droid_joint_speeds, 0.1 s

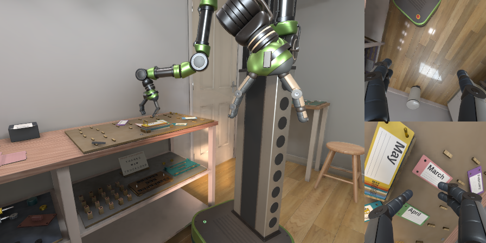R joints 35 1 86 3 -114 5, 380 -423 95, 18 -12 -98, 75 -62 21, 50, tips 0 -34 146, 12 33 147, -12 33 147. L joints 22 -12 116 -42 -110 -89, 321 391 213, 0 0 -100, -58 82 0, 126, tips 0 75 145, 12 -74 147, -12 -74 147. Torso joints 839. Base. Camera 676 690 295, -42 -88 -22, -90 43 -3

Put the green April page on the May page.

[0.16, -0.05, 0.06, -0.51, 0.02, -0.86, 0.60, 0.000, 0.000, 0.000, 0.000, 0.000, 0.000, 0.000, 0.000, 0.000, 0.00, 0.00, 0.00, 0.00, 0.00, 0.00, 0.00, 0.000, 0.000, 0.000, 0.000, 0.000, 0.000, 0.000, 0.000, 0.000, 0.000, 0.000, 0.000, 0.00]
